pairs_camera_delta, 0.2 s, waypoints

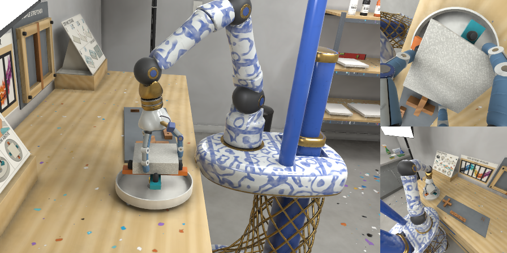R -90 83 1088, 9 92 39, -99 12 -4, 128, tips 0 -58 148, 69 37 147, -70 37 146. Base. Camera 1475, 8 -92 -38

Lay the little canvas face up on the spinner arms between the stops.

position x=-1 y=+9 z=+4 rotation rx=-0.1 ry=+0.0 rz=+0.1 grip=-15 thumb thumb_x=+0 thumb_y=+5 thumb_z=+0 index index_x=-16 index_y=-4 index_z=+4 middle middle_x=+16 middle_y=-5 middle_z=+4 | base forward=+0 left=+0 turn_left=+0.0
